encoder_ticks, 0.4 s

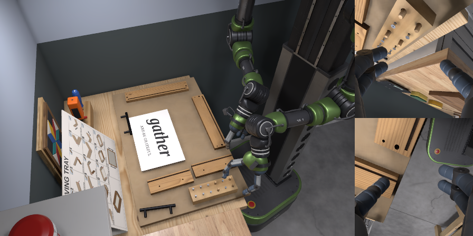R joints -60 -16 111 -34 -65 -126, 308 41 930, 8 3 -100, -98 -21 -8, 68, tips 0 -43 145, 12 42 147, -12 42 147. L joints -15 -19 116 -36 -88 -46, 444 205 962, 58 -7 -81, -25 93 -27, 73, tips 0 46 145, 12 -44 146, -12 -45 147. Torso joints 784. Base. Camera 881 530 1951, -33 -55 -77, -84 55 -3
1370,1870,3306,1657,1304,616,68,0,-43,145,12,42,147,-12,42,147,1882,1836,3363,1633,1049,1528,73,0,46,145,12,-44,146,-12,-45,147,784,0,0,2048

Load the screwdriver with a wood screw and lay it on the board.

1521,1847,3340,1798,1354,581,68,0,-43,146,12,42,147,-12,42,147,1882,1836,3363,1633,1049,1527,73,0,46,145,12,-45,147,-12,-44,147,784,0,0,2048
